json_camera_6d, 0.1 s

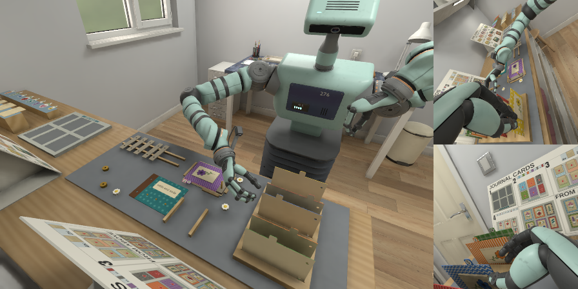R 97 120 547, 82 55 -16, -48 49 -73, 27, tips 13 19 105, 18 59 105, 3 59 105. L 361 -37 563, -2 81 59, 100 -2 6, 0, tips 12 -34 104, 18 -42 105, 4 -41 105. Base. Camera 1345, 2 -81 -58
{"right": {"position": [0.097, 0.120, 0.547], "rotation": [0.322, -0.671, -0.668, -0.478, 0.494, -0.726], "gripper": 0.027, "thumb": [0.013, 0.019, 0.105], "index": [0.018, 0.059, 0.105], "middle": [0.003, 0.059, 0.105]}, "left": {"position": [0.361, -0.037, 0.563], "rotation": [-0.060, -0.587, 0.807, 0.998, -0.023, 0.058], "gripper": 0.000, "thumb": [0.012, -0.034, 0.104], "index": [0.018, -0.042, 0.105], "middle": [0.004, -0.041, 0.105]}, "base": [0.000, 0.000, 0.000]}

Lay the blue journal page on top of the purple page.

{"right": {"position": [0.098, 0.119, 0.547], "rotation": [0.323, -0.671, -0.668, -0.476, 0.495, -0.727], "gripper": 0.027, "thumb": [0.013, 0.019, 0.105], "index": [0.018, 0.059, 0.105], "middle": [0.003, 0.059, 0.105]}, "left": {"position": [0.361, -0.037, 0.563], "rotation": [-0.060, -0.587, 0.807, 0.998, -0.023, 0.058], "gripper": 0.000, "thumb": [0.013, -0.038, 0.103], "index": [0.018, -0.039, 0.104], "middle": [0.004, -0.040, 0.104]}, "base": [0.000, 0.000, 0.000]}
